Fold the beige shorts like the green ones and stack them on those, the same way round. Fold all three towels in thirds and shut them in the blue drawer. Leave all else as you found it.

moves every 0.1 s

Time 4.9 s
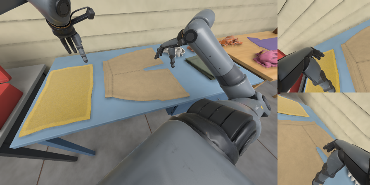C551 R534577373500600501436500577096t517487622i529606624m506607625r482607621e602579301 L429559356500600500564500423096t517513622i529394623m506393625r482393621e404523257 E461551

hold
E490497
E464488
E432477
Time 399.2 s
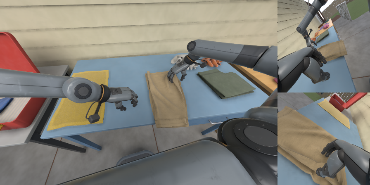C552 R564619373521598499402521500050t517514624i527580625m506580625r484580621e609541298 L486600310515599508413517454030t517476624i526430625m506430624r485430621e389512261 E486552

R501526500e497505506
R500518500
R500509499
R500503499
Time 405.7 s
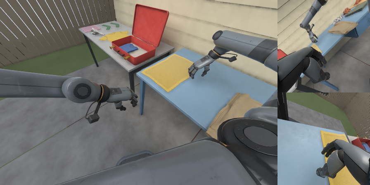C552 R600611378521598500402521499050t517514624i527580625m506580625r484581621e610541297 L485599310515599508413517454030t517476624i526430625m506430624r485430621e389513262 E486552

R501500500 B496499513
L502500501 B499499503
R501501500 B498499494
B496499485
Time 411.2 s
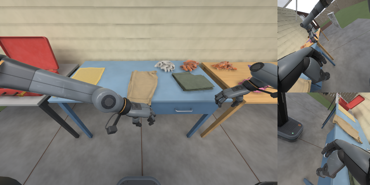C543 R633614347520598495405521524050t517514624i527580625m506580625r484581621e623552263 L505602309517599504404517477030t517476624i526430625m506430624r485430621e399515286 E500543

Re501517497
Re500518498 Le500501500
R499501500e500519500
Re499522500 Le500499500
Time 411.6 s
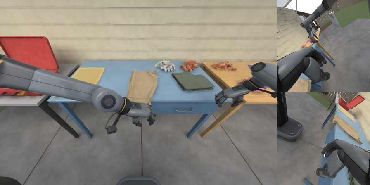C543 R633613347520598495405521524050t517514624i527580625m506580625r484581621e623559263 L505601309517599504404517477030t517476624i526430625m506430624r485430621e399515285 E500543

Re497526500
R496500499500501501500e498518500 L496501502501499499500t500505500i500496500m500495500r500495500
R487501499501503503500e501509494 L489505507501496498500t500510500i501491500m500490500r499490500
R475499499503505505500e503507487 L479507514502493496500i501491500
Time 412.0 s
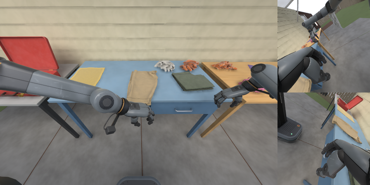C543 R630614347518598495405519526050t517513624i527580625m506580625r484581621e623567261 L502603311518598505405519474038t517480624i526426625m506425624r485425621e396516284 E500543

R462499498504507507500e503510480 L469509521504489494500
R455499498505509508500e504507478 L465511524505487493500
R454500499506510509500 L466513525505487493500
R455501499505510510500 L469513524504487493500
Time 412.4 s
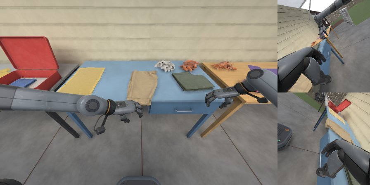C543 R612614346507600501408506539050t517513624i527580625m506580625r484581621e625570252 L489607321525595516413530460049t517486624i527420625m506420624r484420621e384528274 E500543

R458501499505509510500 L472512523504487494500
R458502499505509509500 L474512522505487494500
R457502499505509509500 L476512521505487493500
R457502499506509510500 L477513520505486493500e490527484
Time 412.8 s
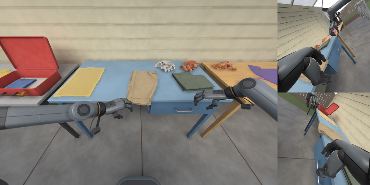C543 R593615346494599508415491551050t517513624i527580625m506580625r484581621e625574244 L477612330530591527426541446050t517486624i527420625m506420624r484420621e375543264 E500543

R457502499506509510500 L480514520505486493500e495518492
R457503498506510510500e498508485 L486513519505486493500
R458503499506510510500 L490512517504486493500
R459504499506509509500 L492511516504487493500
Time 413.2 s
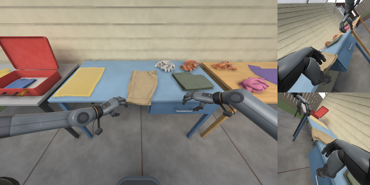C543 R574615346481597518426474562050t517513624i527580625m506580625r484581621e624578238 L470617339532586540443552436050t517486624i527420625m506420624r484420621e374549263 E500543

R459505499507509509500 L495512514505489494500
R459505499508509508500 L497512514506490495500
R459507501510509508500 L500512513507492495500
R459509502511508508500 L502512513507494496500
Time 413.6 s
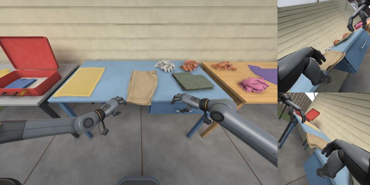C543 R556617346473591532439458567050t517513624i527580625m506580625r484581621e621585234 L469622346533579552458562434050t517486624i527420625m506420624r484420621e375556267 E500543

R460511504512508508500 L503511512507495497500
R459513506512509508500 L504510512507495497500
R460514508512509507500 L506510511507495496500
R460515509512508507500 L508511510507495496500
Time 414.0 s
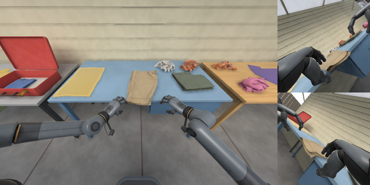C543 R538622349467580551454440565050t517513624i527580625m506580625r484581621e601612229 L471627351532571563466570438050t517486624i527420625m506420624r484420621e378565272 E500543

R460517510512508507500 L510511510506495496500
R461518511511509507500 L512510509506495496500
R461519512511509507500 L515510508507495497500
R464517512511508506500 L515509506507495497500
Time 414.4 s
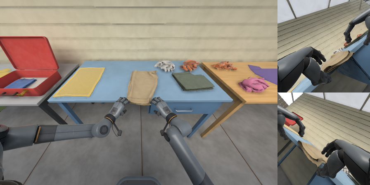C543 R521629354467566567469425558050t517513624i527580625m506580625r484581621e571627224 L476631355531562572475578443050t517486624i527420625m506420624r484420621e384576277 E500543

R471514509509506505500 L514507505505496497500
R481510506506505504500 L511504503503497498500
R491505503 L506502501
L502501500
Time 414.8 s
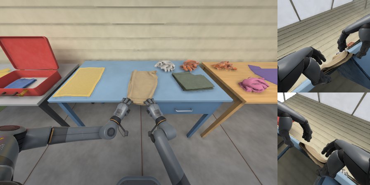C543 R512633357469557576478418553050t517513624i527580625m506580625r484581621e554628223 L480633357530558576480582446050t517486624i527420625m506420624r484420621e388583280 E500543

hold
hold
R501501502t500496500i500504500m500504500r500503500 L500501502t500503500i500497500m500497500r500497500
R500502503t500492500i501508500m500508500r499508500 L500502505t500504500i500496500m500496500r500496500
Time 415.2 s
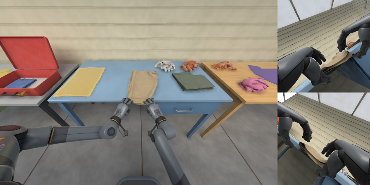C543 R512633358469557576478418553053t517512624i527582625m506582625r484582621e555628224 L480634358530558576480582446052t517487624i527419625m506419624r484418621e389583280 E500543

R500503506 L500502508t500504500
R500503508m500505500 L501502509
R500502510 L501501510e504498506
R500501511 L500501511
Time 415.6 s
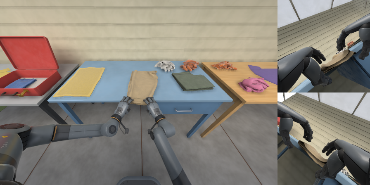C543 R512634362469557576478418553065t516506624i527588625m506588625r484588621e555629227 L481634362530558576480582446057t517490624i527416625m506416624r484416621e390584282 E500543

R501501511 L499501511
R501500511 L500500510
R500500511 L500500511
R500499510 L500500511
